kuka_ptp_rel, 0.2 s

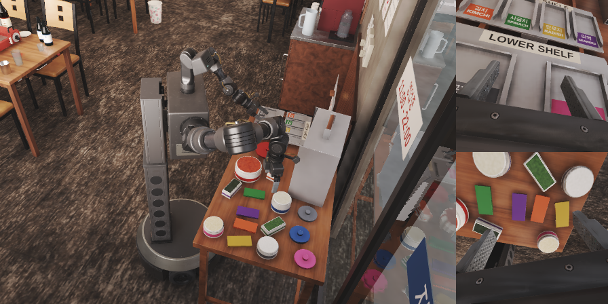R joints -22 131 28 130 -63 28 154, 385 -396 300, 0 0 -100, 0 -100 0, 110. L joints 73 70 -122 104 18 -11 -102, 566 396 53, 78 -37 -50, -42 -91 1, 89. Torso joints 697. Base. Camera -28 -1447 1411, 15 74 -66, 99 -14 7

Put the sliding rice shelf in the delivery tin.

R: PTP_REL {A1 -0.31, A2 0.14, A3 0.01, A4 -0.32, A5 0.09, A6 0.01, A7 -0.15}
L: PTP_REL {A1 -2.00, A2 -2.17, A3 0.23, A4 -2.79, A5 1.54, A6 0.46, A7 0.38}
